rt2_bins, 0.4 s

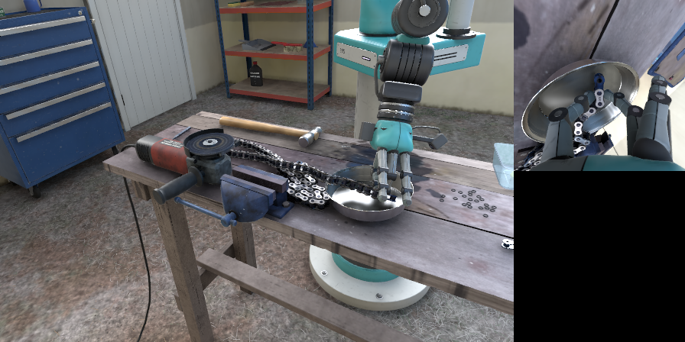R 358 464 36, 37 31 -87, 28 86 43, 9, tips 0 -13 121, 19 73 119, 0 11 124, -19 73 119. Camera 716 899 404, -25 -83 -50, -94 34 -8

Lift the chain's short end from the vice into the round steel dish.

0 128 128 130 128 128 128 219 128 124 128 128 128 128 128 133 128 128 128 128
